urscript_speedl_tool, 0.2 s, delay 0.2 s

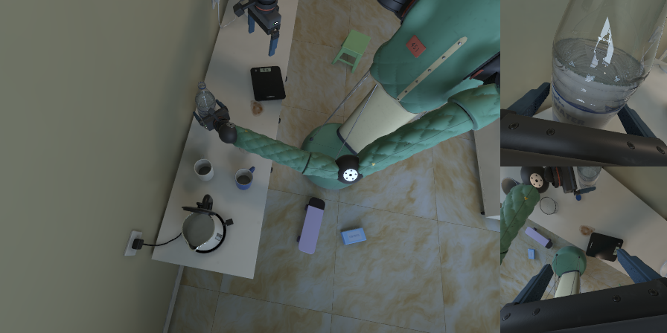R 68 634 676, 0 100 0, -57 0 82, 110. L -157 968 613, -53 34 77, 82 0 57, 110. Camera 1099, 4 95 32, 100 -5 0

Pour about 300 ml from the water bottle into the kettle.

speedl(in_tool([0.000, -0.001, 0.000, 0.00, 0.00, 0.00]), a=5) # right
rq_move(0) # right
speedl(in_tool([0.004, 0.000, -0.004, 0.00, 0.00, -0.01]), a=5) # left
rq_move(81) # left
